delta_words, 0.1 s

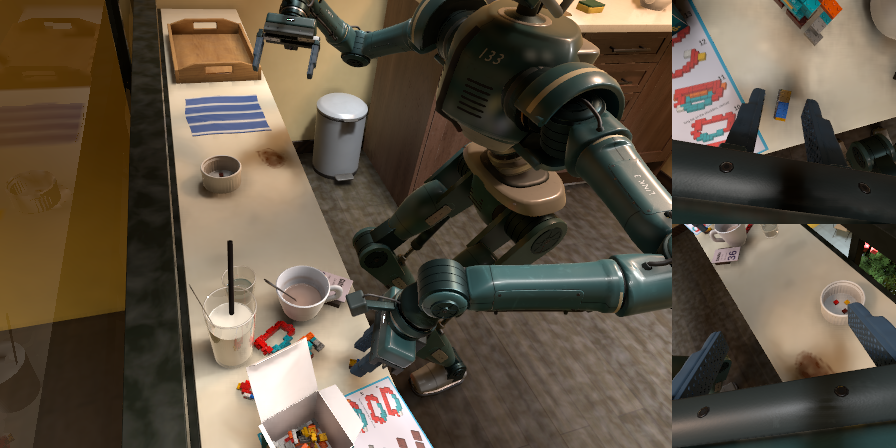R -72 435 980, -10 56 -82, -99 1 12, 110. L 106 632 394, -37 93 7, 17 -1 99, 35. Camera 666, 7 67 74, 99 -10 0

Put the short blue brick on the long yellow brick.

R right 0 L right 2 up 26 away 2 tipaway 0
